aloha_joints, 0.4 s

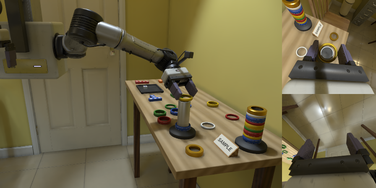R joints 107 5 -85 91 108 -96 88, 441 84 275, 0 0 -100, 0 -100 0, 94. L joints 107 16 106 103 135 77 -109, 409 714 161, 74 34 -58, 42 -91 0, 57. Torso joints 229. Base. Camera 1143 534 394, -95 3 -31, 3 100 1
[1.871, 0.282, 1.846, 1.804, 2.351, 1.337, -1.904, 0.61, 1.876, 0.091, -1.479, 1.589, 1.878, -1.680, 1.529, 1.00, 0.229, 0.000, 0.000, 0.000]

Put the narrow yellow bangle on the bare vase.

[1.813, 0.303, 1.905, 1.794, 2.429, 1.338, -1.951, 0.53, 1.876, 0.091, -1.479, 1.590, 1.879, -1.680, 1.529, 1.00, 0.229, 0.000, 0.000, 0.000]
